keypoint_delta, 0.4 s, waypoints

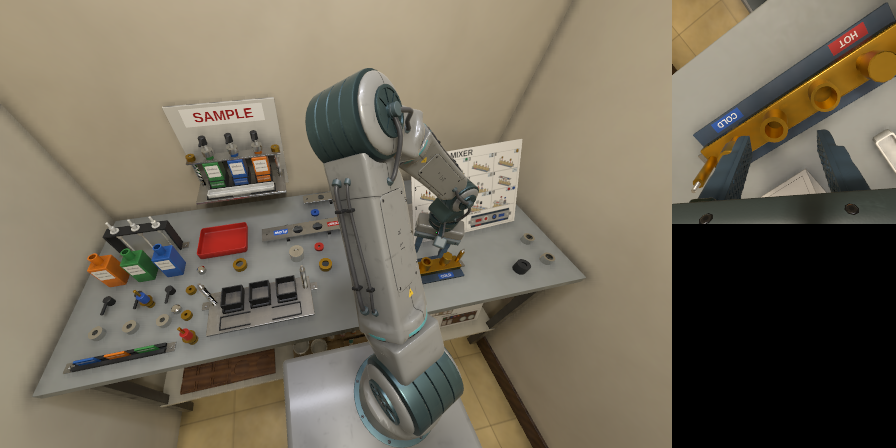R 264 602 428, 1 100 1, -96 0 30, 55. Base. Head -12 49. Camera 736, 0 75 66, 100 0 0

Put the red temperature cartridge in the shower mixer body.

R405488471506500531491500468 B500500500
